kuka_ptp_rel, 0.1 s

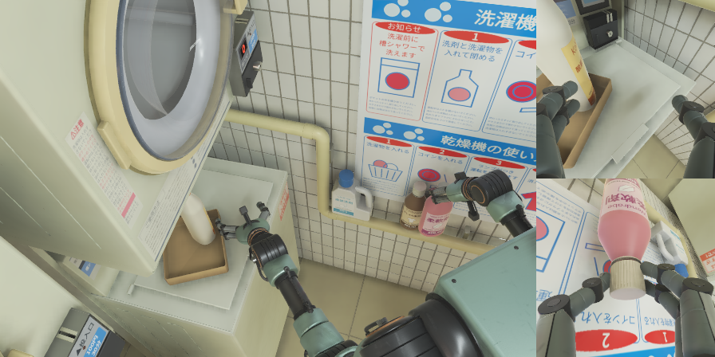R joints -11 -3 111 -5 -66 -86, 482 -234 945, 56 -5 -83, 9 100 0, 29, tips 0 -23 145, 12 24 146, -12 23 146. L joints 10 8 80 5 -31 92, 672 310 976, 86 5 -51, 4 -100 -3, 108, tips 0 63 146, 12 -62 147, -12 -62 147. Torso joints 884. Camera -39 409 2141, 55 -16 -82, -43 -90 -12

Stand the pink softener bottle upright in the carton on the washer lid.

R: PTP_REL {A1 1.53, A2 -0.16, A3 0.69, A4 2.34, A5 -2.63, A6 -4.13}
R: GRIP(14.2)
L: PTP_REL {A1 -0.53, A2 -0.51, A3 0.90, A4 4.21, A5 -0.76, A6 -5.35}
L: GRIP(107.8)
